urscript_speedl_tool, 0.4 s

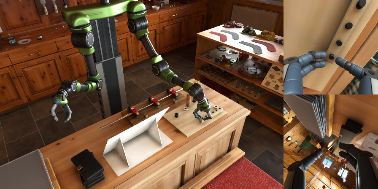R -509 821 947, 16 55 -82, 61 60 52, 41, tips 0 -30 145, 12 29 147, -12 29 147. L 363 1065 1161, 0 100 0, 82 0 -58, 20, tips 0 19 130, 12 -18 130, -12 -18 130. Base. Camera 1967, -3 58 81, 100 6 0

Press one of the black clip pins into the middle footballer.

speedl(in_tool([0.000, 0.000, 0.001, 0.00, 0.00, 0.00]), a=5) # right
rq_move(171) # right
set_thumb([0.000, 0.000, 0.000]) # right
set_index([0.000, 0.000, 0.000]) # right
set_middle([0.000, 0.000, 0.000]) # right
speedl(in_tool([0.000, 0.001, -0.007, 0.00, 0.00, 0.00]), a=5) # left
rq_move(233) # left
set_thumb([0.000, -0.012, 0.000]) # left
set_index([0.000, 0.010, 0.003]) # left
set_middle([0.000, 0.011, 0.001]) # left
set_base([0.000, 0.000, 0.000])
